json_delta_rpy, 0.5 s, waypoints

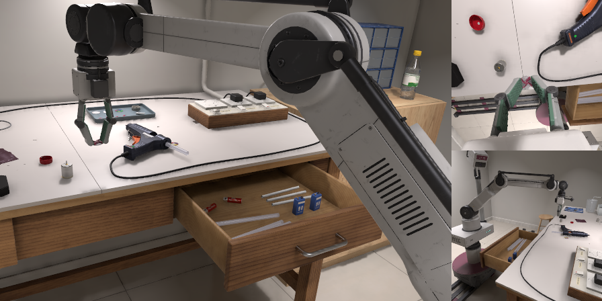R 840 259 213, -1 0 -100, 5 -100 0, 19. Camera -51 484 559, 78 -50 -37, -51 -86 7

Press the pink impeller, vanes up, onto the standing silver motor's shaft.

{"arm": {"position": {"x": 17.3, "y": 63.7, "z": -0.7}, "rotation": {"roll": 0.3, "pitch": -0.2, "yaw": 0.6}, "grip": 0.08}}
